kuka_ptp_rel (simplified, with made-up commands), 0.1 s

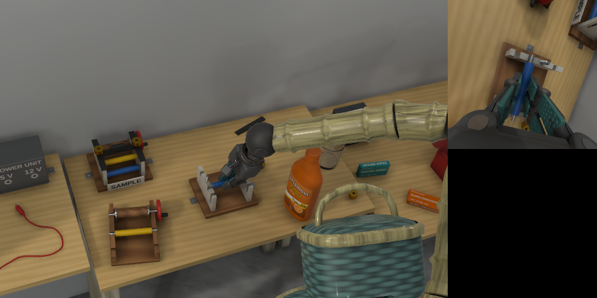R joints 120 14 60 107 -78 -45 -28, 681 164 89, 19 28 -94, 88 38 29, 15. Torso joints 549. Camera -385 256 1356, 68 -4 -73, 3 -100 8

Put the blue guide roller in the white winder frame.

PTP_REL {A1 0.42, A2 0.44, A3 0.17, A4 0.97, A5 -0.20, A6 -0.12, A7 0.60}
GRIP(10.1)
